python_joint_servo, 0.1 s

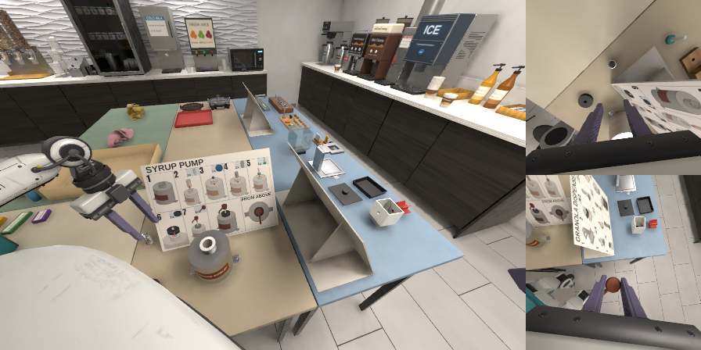R joints 125 63 -94 125 -71 89 33, 387 -217 360, 26 15 -95, 50 -87 0, 32. L joints 112 123 -109 119 -87 92 -80, 228 483 150, 7 -23 -97, 98 20 2, 48. Torso joints 396. Base. Head 30 40. Camera 144 42 595, 66 38 -64, 50 -87 0
right.servo_j([2.179, 1.106, -1.634, 2.180, -1.233, 1.549, 0.583])
right.gripper.move(0.032)
left.servo_j([1.957, 2.144, -1.908, 2.082, -1.522, 1.599, -1.390])
left.gripper.move(0.048)
torso.move(0.396)
base.move(0.000, 0.000, 0.000)
head.move(0.522, 0.698)

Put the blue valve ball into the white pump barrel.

right.servo_j([2.180, 1.105, -1.634, 2.178, -1.232, 1.550, 0.584])
right.gripper.move(0.023)
left.servo_j([1.956, 2.213, -1.918, 1.956, -1.543, 1.531, -1.283])
head.move(0.521, 0.697)
